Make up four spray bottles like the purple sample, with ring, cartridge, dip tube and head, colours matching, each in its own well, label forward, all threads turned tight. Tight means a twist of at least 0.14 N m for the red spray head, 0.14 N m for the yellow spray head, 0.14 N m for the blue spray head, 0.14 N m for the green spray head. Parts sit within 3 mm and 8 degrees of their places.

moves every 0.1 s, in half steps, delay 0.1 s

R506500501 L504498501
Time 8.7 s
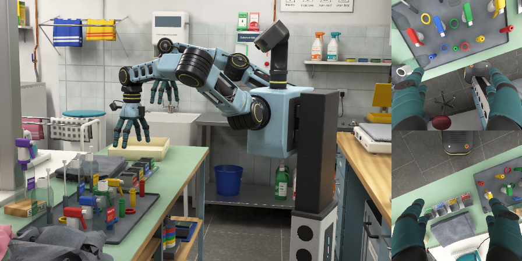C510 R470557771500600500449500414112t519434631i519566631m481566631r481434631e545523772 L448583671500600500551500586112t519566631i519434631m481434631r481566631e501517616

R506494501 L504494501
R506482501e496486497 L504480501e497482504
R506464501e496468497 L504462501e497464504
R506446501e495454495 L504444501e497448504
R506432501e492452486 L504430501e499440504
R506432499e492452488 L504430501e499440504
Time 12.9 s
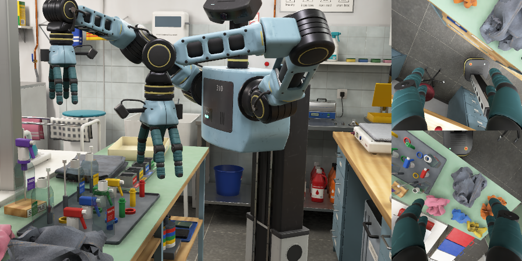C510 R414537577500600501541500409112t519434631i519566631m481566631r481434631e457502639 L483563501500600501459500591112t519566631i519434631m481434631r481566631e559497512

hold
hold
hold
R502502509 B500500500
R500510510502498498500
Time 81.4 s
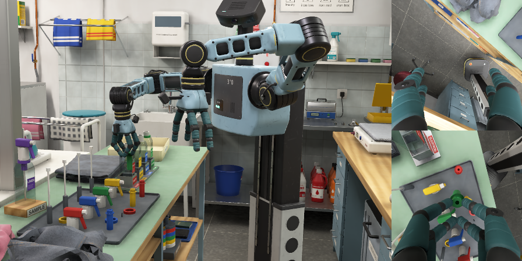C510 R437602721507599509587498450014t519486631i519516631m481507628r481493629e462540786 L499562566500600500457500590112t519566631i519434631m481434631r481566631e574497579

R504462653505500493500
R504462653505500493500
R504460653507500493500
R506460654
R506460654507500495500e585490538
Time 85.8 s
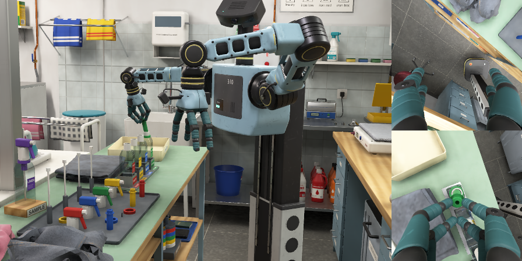C510 R439590843521596520586491450014t519486631i519516631m481507628r481493629e500533808 L499562566500600500457500590112t519566631i519434631m481434631r481566631e574497579

R523510518476514530500
R514520515484524521500
R506528509492534513500
R499534506497540506500
R497536504500540502500
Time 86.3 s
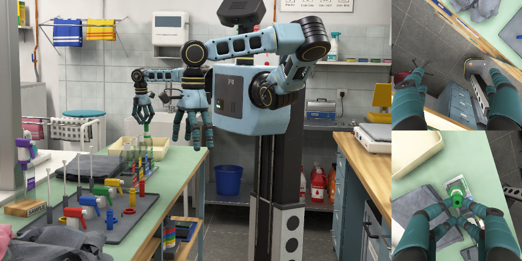C510 R441592846506600506581499441014t519486631i519516631m481507628r481493629e507534810 L499562566500600500457500590112t519566631i519434631m481434631r481566631e573497579

R497538504500534500500
R500536502500526500500e488510500
R502528502e492510501
R502518500500510502500e498508500
Re500504500
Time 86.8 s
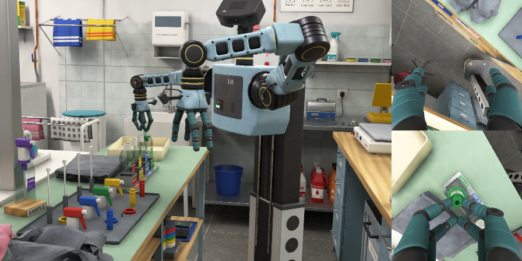C510 R440600847507600504566499425014t519486631i519516631m481507628r481493629e504536809 L499562566500600500457500590112t519566631i519434631m481434631r481566631e573497579

hold
hold
hold
Rt500502499i500494498m500499499r500501499
R502494498t500501500i500501500m500499500r500499500
R501484494500498500500t500498500i500502500m500502500r500498500
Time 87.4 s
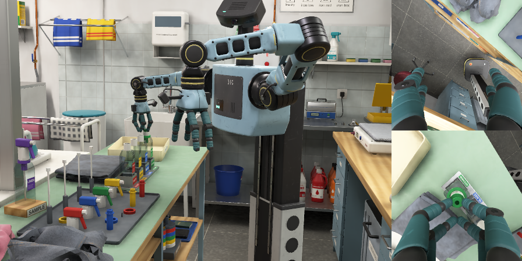C510 R440601847506600504565499424014t519485631i519516631m481507628r481493628e504536809 L499562566500600500457500590112t519566631i519434631m481434631r481566631e573497579

R497472483500494500500t500496500i500504500m500505500r500496500
R487470451502484500500t500489500i500510500m500514501r500487501
R475476414502474500500t500482500i500518500m500523502r500477502
R464486384500466500500i500514500m500521502r500479502e506502503
R457492366500460500500r500485502
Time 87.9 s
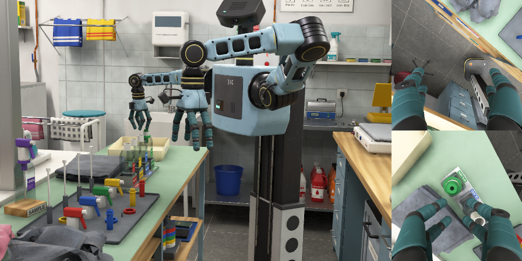C510 R437597838506600506571500430040t519472631i519529631m481522630r481478630e506535809 L499562567500600500457500590112t519566631i519434631m481434631r481566631e573497579

R455496358498458500500i500503500m500508501r500492501
R454498353498456500500
R454498351498456500500
R454498351498456500500
R454498351500456500500
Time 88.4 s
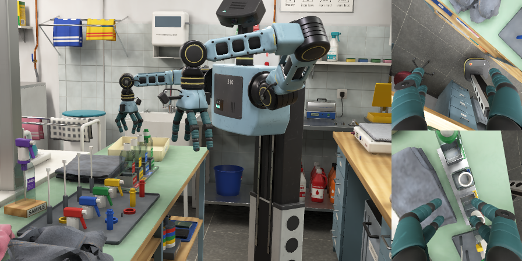C510 R428596811504600507588500453052t519466631i519534631m481533631r481467631e503535809 L499562566500600500457500590112t519566631i519434631m481434631r481566631e573497579

R454498351500456500500
R454498351498456500500
R454500351498456500500
R454498351498456500500
R454498353498456502500
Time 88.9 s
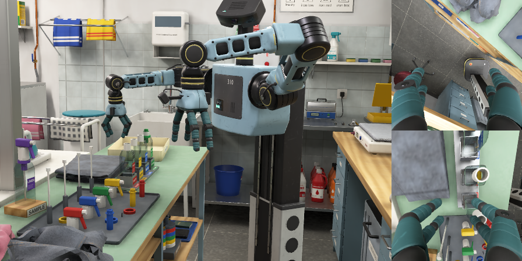C510 R418596781502600509598499482052t519466631i519534631m481533631r481467631e489535805 L499562566500600500457500590112t519566631i519434631m481434631r481566631e574497579

R454498353498456502500
R454498353500456502500
R454498353500456502500e407504430 Le500500500
R456498354500456502500
R453496355500456502500
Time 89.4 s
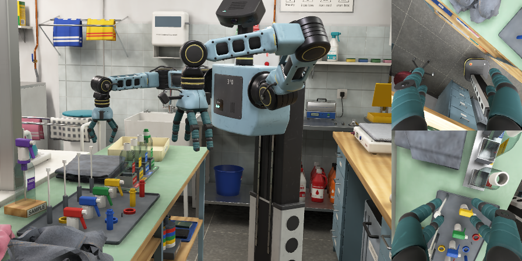C510 R408596752500600509599499512052t519466631i519534631m481533631r481467631e471537795 L499562566500600500457500590112t519566631i519434631m481434631r481566631e574497579

R455496356500456502500
R455498356498456502500
R457498360498458502500
R463498379498464502500
R471498405500472502500
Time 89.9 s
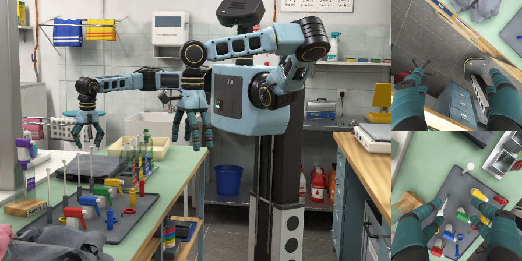C510 R398596724497600508591499540052t519466631i519534631m481533631r481467631e455538776 L499562566500600500457500590112t519566631i519434631m481434631r481566631e574497579

R483498440500480502500
R490498468
R496498487
hold
hold
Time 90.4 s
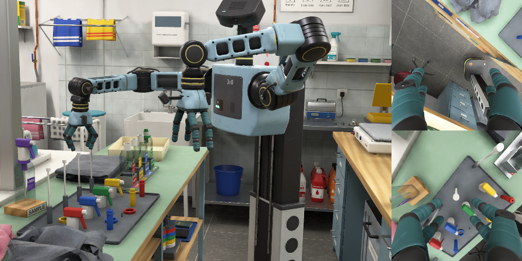C510 R395596713496600508586499550052t519466631i519534631m481533631r481467631e450538765 L499562566500600500457500590112t519566631i519434631m481434631r481566631e574497579

R502500500
hold
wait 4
R501500504
hold
hold
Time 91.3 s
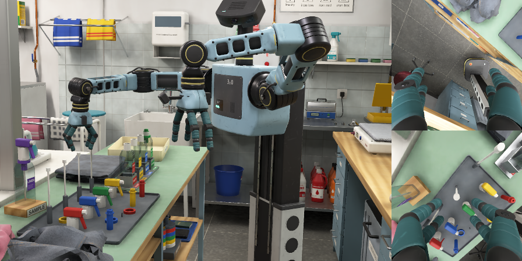C510 R395596713496600508586500550052t519466631i519534631m481533631r481467631e450538765 L499562566500600500457500590112t519566631i519434631m481434631r481566631e574497579

hold
R502506502t500506500i500494500m500494500r500506500
R502516502t500512500i500488500m500488500r500512500
R502532502t500512500i500488500m500488500r500512500
R500542502t500512500i500488500m500488500r500513500
R500540502t500512500i500487500m500487500r500513500
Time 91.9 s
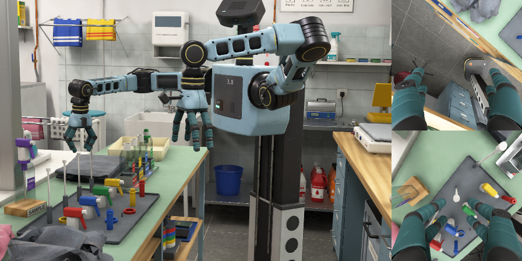C510 R395598714496600508586500550034t519476631i519525631m481525631r481475631e450539765 L499562566500600500457500590112t519566631i519434631m481434631r481566631e574497579

R502528500t500504500i500495499m500496499r500504499
R502516500t500504499i500492498m500492498r500508498
Rt500504500i500495500m500495500r500504500
Rt500503499i500496499m500495499r500505499
Rt500505499i500493498m500494498r500507498
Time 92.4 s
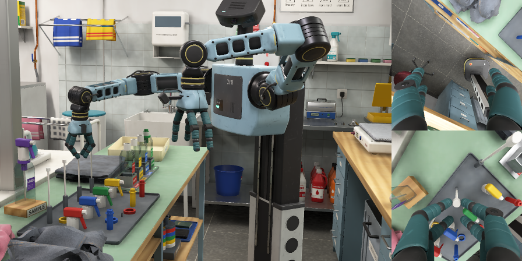C510 R394604713496600508586500550012t519485631i519514630m481513630r481487630e450541764 L499562566500600500457500590112t519566631i519434631m481434631r481566631e574497579

Ri500493497
Rt500505498i500492497m500494498r500506498
R502496502m500496499
R504482503
R504460503
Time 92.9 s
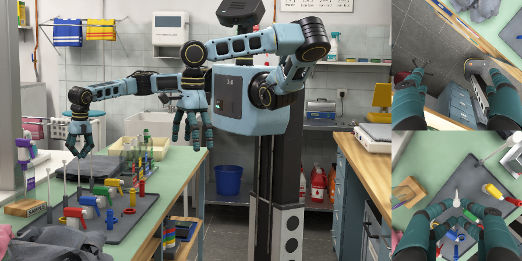C510 R394604713496600508586500550009t519487630i519513630m481507629r481493629e450541764 L499562566500600500457500590112t519566631i519434631m481434631r481566631e574497579

R504426501
R502396500
R502372500e497452493
R505362505e502448498
R518368522497498504500
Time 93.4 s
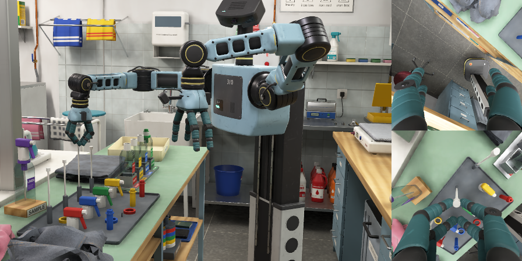C510 R394590714495600508586500550009t519487630i519513630m481507629r481493629e450536765 L499562566500600500457500590112t519566631i519434631m481434631r481566631e574497579

R534384547495496505500
R555412577492494511500
R570438604492492513500
R579458622491490515500
R582470631492490513500
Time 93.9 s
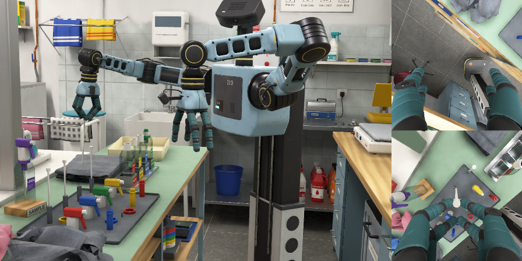C510 R401569723490599503585507553009t519487630i519513630m481507629r481493629e456530778 L499562566500600500457500590112t519566631i519434631m481434631r481566631e574497579

R581476633492490511500
R579478632494490509500
R575478634497490508500
R573478635497490504500
R570478637500490502500
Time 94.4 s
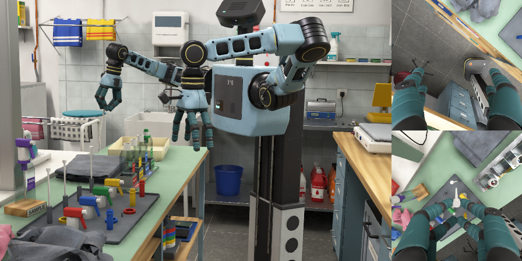C510 R416563749481598497580518558009t519487630i519513630m481507629r481493629e479534800 L499562566500600500457500590112t519566631i519434631m481434631r481566631e574497579

R568478639502490500500
R566476640502490498500
R561478641505490497500
R560478641505490495500e590494517
R557478643507490495500e588474510 Le498500498
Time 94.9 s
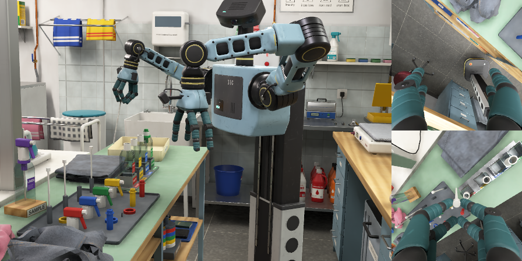C510 R428559776480598496575519563009t519487630i519513630m481507629r481493629e501538809 L499562566500600500457500590112t519566631i519434631m481434631r481566631e574497579

R553478644507490493500e584454505 Le496500497
R551478646507488493500e573442499
R548480647510488492500e564430493
R544480648510490492500e551424489
R542482650510490492500e535434488
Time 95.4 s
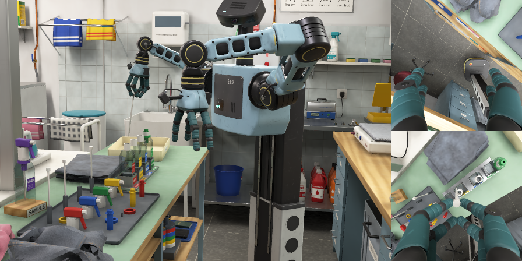C510 R438555804484599497571513569009t519487630i519513630m481507629r481493629e517531810 L499562566500600500457500590112t519566631i519434631m481434631r481566631e574497579

R538482649512490492500e514438488
R534482649512490492500e496454491
R531484644512490490500
R526486625510492492500
R521490597507494493500
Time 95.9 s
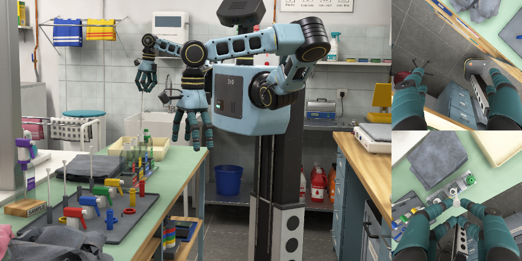C510 R445552833490600502566505575009t519487630i519513630m481507629r481493629e519520808 L499562566500600500457500590112t519566631i519434631m481434631r481566631e574497579

R515494564507496495500
R510496536
R505496517
hold
hold
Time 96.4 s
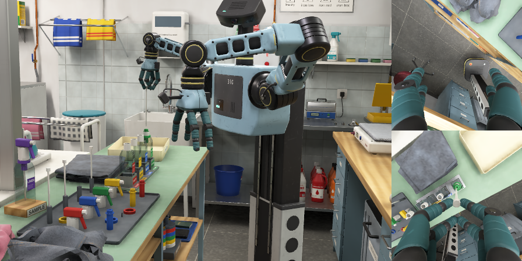C510 R448551847494600505564500577009t519487630i519513630m481507629r481493629e515518808 L499562566500600500457500590112t519566631i519434631m481434631r481566631e574497579

hold
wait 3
R503498496
hold
hold
hold
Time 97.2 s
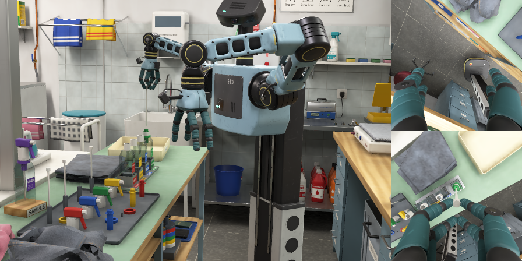C510 R448550847494600506564500577009t519487630i519513630m481507629r481493629e515518808 L499562566500600500457500590112t519566631i519434631m481434631r481566631e574497579

hold
R504510499502500500500
R503520496
R503528496502500498500
R502532498
R502548498
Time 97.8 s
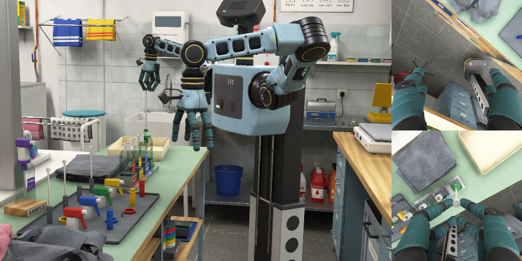C510 R448553846494600506564499577009t519487630i519513630m481507629r481493629e516519808 L499562566500600500457500590112t519566631i519434631m481434631r481566631e574497579

R502568500
R502590500
R504608499e522532504
R504618499e520534504
R504622499e516532503
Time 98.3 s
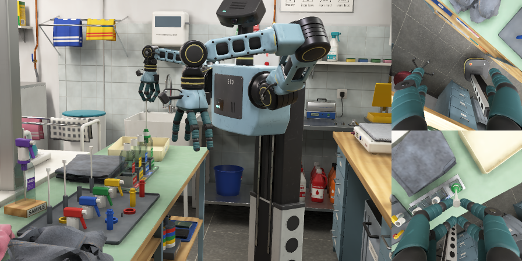C510 R448567846495600507564498577009t519487630i519513630m481507629r481493629e518522808 L499562566500600500457500590112t519566631i519434631m481434631r481566631e574497579

R502622498e503530505
R502618498e499528504
R502604498
R502586498502500502500
R502558498
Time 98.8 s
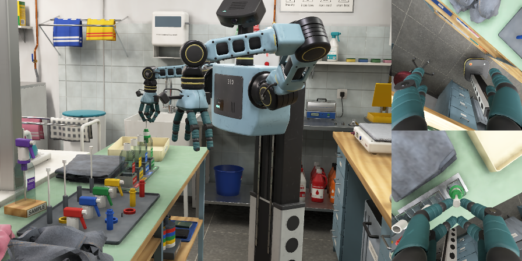C510 R448591846495600507564498577009t519487630i519513630m481507629r481493629e519528809 L499562566500600500457500590112t519566631i519434631m481434631r481566631e574497579

R504534499
hold
hold
hold
hold
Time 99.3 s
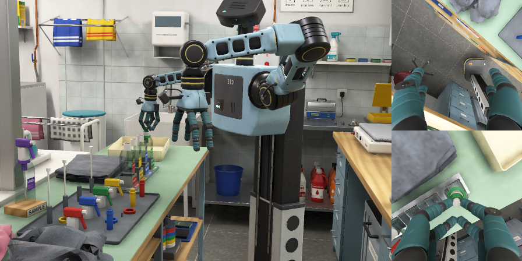C510 R448599846494600507564498577009t519487630i519513630m481507629r481493629e519529809 L499562566500600500457500590112t519566631i519434631m481434631r481566631e574497579

Rt500502500i500496499m500499500r500501500
R502496498t500499500i500499500m500501500r500501500
R501484494t500498500i500502500m500502500r500498500
R497470481500498500500t500496500i500504500m500504500r500496500
R491462450498494500500t500489500i500511500m500513501r500486501
R483464414498490498500t500478500i500523500m500525502r500473502e511488498
R475478382498488498500t500478500i500524500m500527501r500472501e511492498
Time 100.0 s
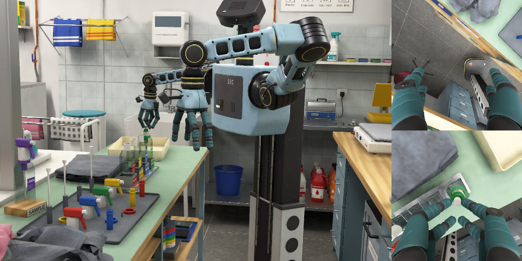C510 R447596844494600507563498577019t519482631i519517631m481512629r481489629e520528809 L499562567500600500457500590112t519566631i519434631m481434631r481566631e574497579

R470492362498486498500i500517500m500521501r500478501e498496500
R468504352496486497500r500488500e492498501
R469508350496484497500m500506500e477500502
R467510348496484497500e469500502
R469510348496484499500i500501500e453506502
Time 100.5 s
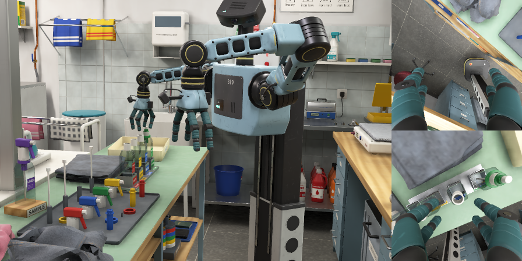C510 R441594818495600506556498583062t519461631i519539631m481538631r481461631e519527809 L499562566500600500457500590112t519566631i519434631m481434631r481566631e574497579

R467510346496484499500r500499500
R469508346496484499500
R469508348496486497500
R469508348496486497500
R469510348496486497500
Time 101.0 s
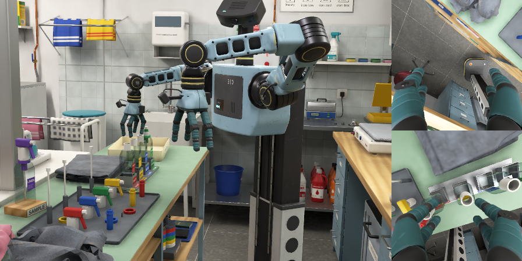C510 R434596788496600505547498588063t519460631i519540631m481540631r481460631e508528809 L499562566500600500457500590112t519566631i519434631m481434631r481566631e574497579

R469510348496484499500
R469514348496484499500
R469518350496484499500
R470532354496486497500
R471548358496486497500
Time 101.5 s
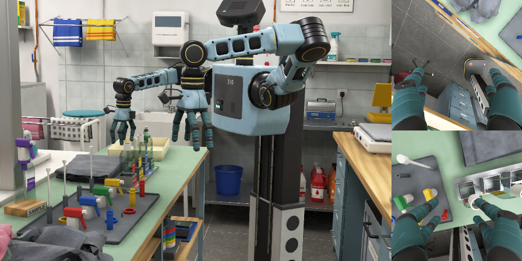C510 R427599758497600503537498593063t519460631i519540631m481540631r481460631e488533805 L499562566500600500457500590112t519566631i519434631m481434631r481566631e574497579

R472562363496486497500
R474570367496486499500e403548421
R474574367498486500500e408546412
R473574369498486500500e414544403
R471572369498486502500
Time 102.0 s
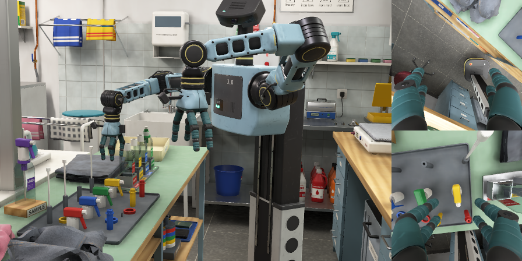C510 R421611731500600501528499596063t519460631i519540631m481540631r481460631e467543791 L499562566500600500457500590112t519566631i519434631m481434631r481566631e574497579

R472570373498486502500
R477560392498488502500
R483550416
R489532447498494502500
R495518471
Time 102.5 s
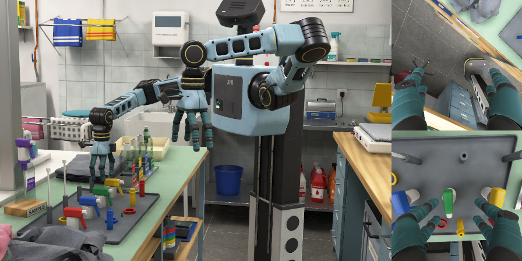C510 R416624707501600501520499598063t519460631i519540631m481540631r481460631e454551771 L499562566500600500457500590112t519566631i519434631m481434631r481566631e574497579

hold
hold
hold
R500500502
hold
hold
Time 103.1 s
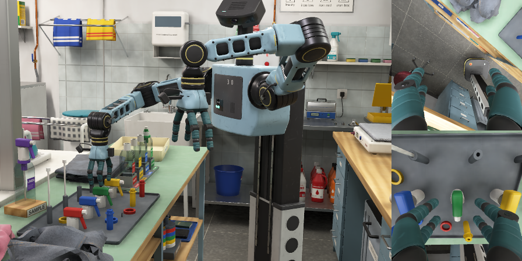C510 R415626703500600500518500598063t519460631i519540631m481540631r481460631e453553767 L499562566500600500457500590112t519566631i519434631m481434631r481566631e574497579

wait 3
R501500504
hold
hold
R502498502
hold
hold
R502506500t500512500i500488500m500488500r500512500
R502518500
